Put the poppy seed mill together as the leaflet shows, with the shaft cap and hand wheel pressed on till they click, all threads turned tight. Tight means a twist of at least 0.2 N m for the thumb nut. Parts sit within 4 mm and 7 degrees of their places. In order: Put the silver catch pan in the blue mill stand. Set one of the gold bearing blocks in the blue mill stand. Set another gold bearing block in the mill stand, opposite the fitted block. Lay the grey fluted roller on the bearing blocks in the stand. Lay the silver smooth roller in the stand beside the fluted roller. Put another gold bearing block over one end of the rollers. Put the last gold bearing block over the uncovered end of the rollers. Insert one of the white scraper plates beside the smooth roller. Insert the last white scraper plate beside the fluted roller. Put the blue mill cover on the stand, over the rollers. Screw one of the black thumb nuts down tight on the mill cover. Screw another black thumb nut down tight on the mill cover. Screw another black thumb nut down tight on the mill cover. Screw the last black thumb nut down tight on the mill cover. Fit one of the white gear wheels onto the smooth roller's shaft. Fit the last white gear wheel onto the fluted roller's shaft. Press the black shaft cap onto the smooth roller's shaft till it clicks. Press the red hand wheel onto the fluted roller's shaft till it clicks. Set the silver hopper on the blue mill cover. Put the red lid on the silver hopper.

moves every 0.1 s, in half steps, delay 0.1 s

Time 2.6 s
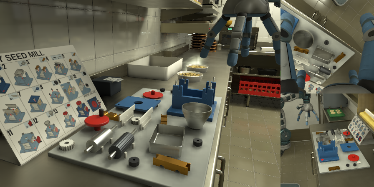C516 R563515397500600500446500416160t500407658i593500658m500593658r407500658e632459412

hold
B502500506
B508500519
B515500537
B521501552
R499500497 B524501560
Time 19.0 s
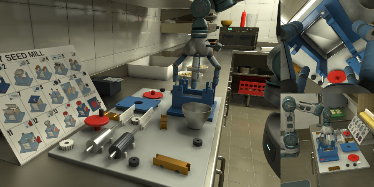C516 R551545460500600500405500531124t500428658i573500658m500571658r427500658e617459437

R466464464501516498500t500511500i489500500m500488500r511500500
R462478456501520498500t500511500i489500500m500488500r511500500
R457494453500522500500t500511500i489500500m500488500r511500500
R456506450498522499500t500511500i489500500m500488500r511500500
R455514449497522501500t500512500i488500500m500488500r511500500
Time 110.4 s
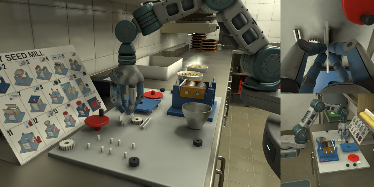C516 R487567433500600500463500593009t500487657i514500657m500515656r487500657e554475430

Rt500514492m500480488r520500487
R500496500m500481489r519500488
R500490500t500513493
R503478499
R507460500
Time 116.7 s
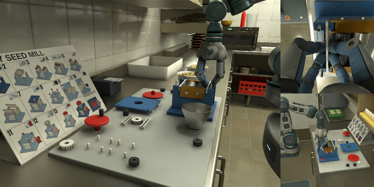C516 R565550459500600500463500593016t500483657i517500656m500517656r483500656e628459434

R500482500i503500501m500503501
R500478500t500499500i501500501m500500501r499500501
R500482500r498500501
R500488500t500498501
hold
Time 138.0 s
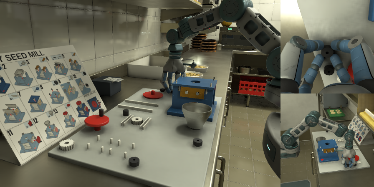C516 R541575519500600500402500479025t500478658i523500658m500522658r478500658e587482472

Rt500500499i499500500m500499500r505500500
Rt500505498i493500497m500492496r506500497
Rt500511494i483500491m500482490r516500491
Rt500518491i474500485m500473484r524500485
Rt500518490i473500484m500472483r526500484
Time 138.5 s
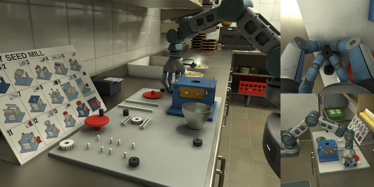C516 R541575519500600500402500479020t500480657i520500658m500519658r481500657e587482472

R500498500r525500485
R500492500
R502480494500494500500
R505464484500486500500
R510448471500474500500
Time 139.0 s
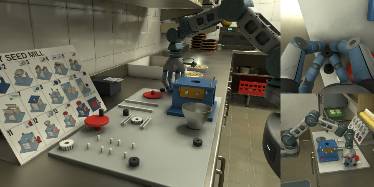C516 R541572518500600500403500476019t500481657i520500657m500519658r482500657e589480470

R512434456500460500500
R518426443500448500500
R521422435500440500500
R523420429499436497500
R522422426499434497500
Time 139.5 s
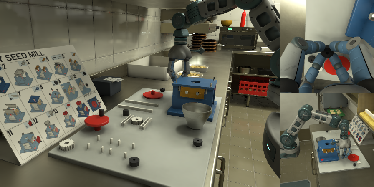C516 R545556507499600501418500442019t500481657i520500657m500519658r482500657e597471460

R521430423498432499500e552474453
R524442420498428499500
R528458413498422499500
R527472408498416499500
R529482404498412499500
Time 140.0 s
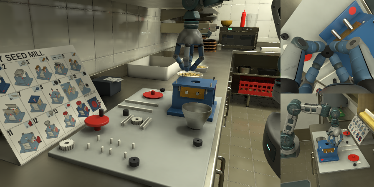C516 R551539486499600501470501405019t500481657i520500657m500519658r482500657e611463447

R530488403498410499500
R530490400498410499500
R530490400498410499500
R529492409498416499500
R524492420499426497500
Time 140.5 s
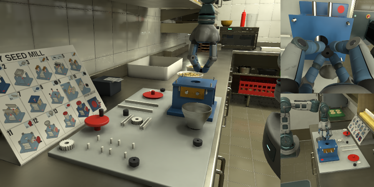C516 R559535457499600501556501417019t500481657i520500657m500519658r482500657e629459435

R517494437499442497500
R511496457498462499500
R507498478497480501500
R503500492
R499500497498498499500
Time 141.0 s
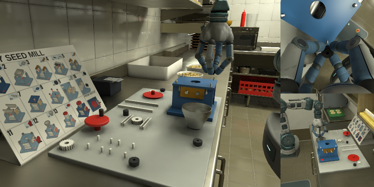C516 R563534445499600500583501445019t500481657i520500657m500519658r482500657e634459434

hold
hold
R500504500t500516492m501472483
R498510499
R498520499
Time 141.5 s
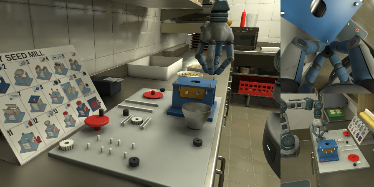C516 R563535445500600500584500445019t500481657i520500657m500519658r482500657e633459434

R500530500
R502534501
R500530500
R500522500
R500512500
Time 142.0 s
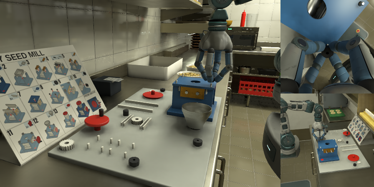C516 R563542445500600500584500445019t500481657i520500657m500519658r482500657e631459435

hold
hold
R500500500
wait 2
R498504499
R498508499
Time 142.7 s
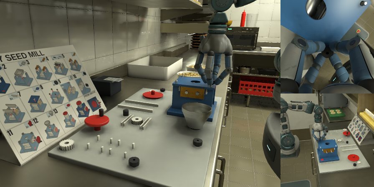C516 R563544445500600500583500445019t500481657i520500657m500519658r482500657e631459435

R500510500
R500508500
R500506500
Rm501472483
Rm501472483
Rm501473483
R500504500500508500500m501473483
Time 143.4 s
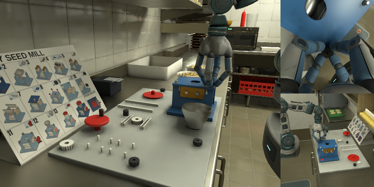C516 R563545445500600500584500445019t500481657i519500657m500519657r482500657e631459435

R500504500500548500500m501473483
R499504502500592500500m501473483
R499502502500612500500m501473483
R500502500500618500500m501473483
R500504500500618500500m501473483
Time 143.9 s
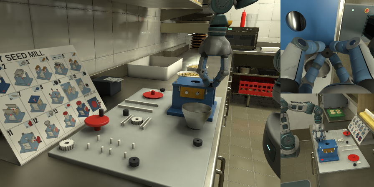C516 R563545445500600500522500403019t500481657i519500657m500518657r482500657e631459435

R500502500500618500500m501473483
R502502501500618500500m502473484
R502502501498618499500m502473484
R502502501498618499500m502473483
R502502501498616499500m502473483
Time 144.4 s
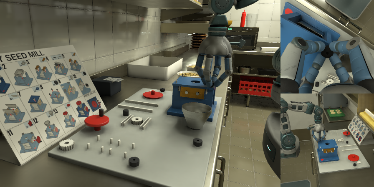C516 R563545445500600500424500435019t500481657i519500657m500519657r482500657e631459435

R502502501500616500500m502473483
R501502498500616500500m502473483e497500493
R501502498500616500500m502473484
R501502498500616500500m502473484
R500502500498616499500m502472483
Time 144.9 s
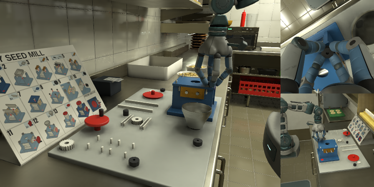C516 R563545445500600501406500535019t500481657i519500657m500519657r482500657e631459434

R501502498499616502500m502473484
R501502498499616502500m502473484
R501502498498616499500m502473484
R501502498498616499500m502473484
R501502498500616500500m502473484e498504492
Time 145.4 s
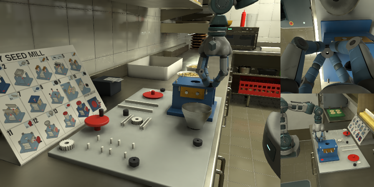C516 R563545445500600500486500599019t500481657i519500657m500519657r482500657e631459434

R498502499500616500500m502473484
R498502499500616500500m502473484
R498502499500616500500m502473484
R498502499500618500500m502473483
R498502499499616502500m502473483
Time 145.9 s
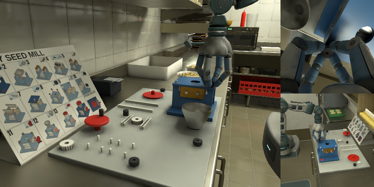C516 R563545445500600500581500559019t500481657i519500657m500519657r482500657e630460433

R498502499500608500500m502473484
R498502499502568501500m502473484
R498502499500526500500m502473484
Rm502473484
Rm502473484
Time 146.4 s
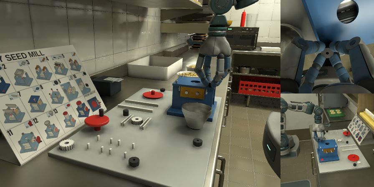C516 R563545445500600500599500511019t500481657i519500657m500519657r482500657e631460433

Rt500512495i480500489m502479489r519500489
Rt500504498i493500497m501493497r507500497
Rt500499500i501500500m500501500r499500500
Rt500497500i503500500m500503500r497500500
Rt500495500i505500500m500504500r495500500
R500502500
Rt500498500i502500500
Rt500499500i501500500m500503500r498500500
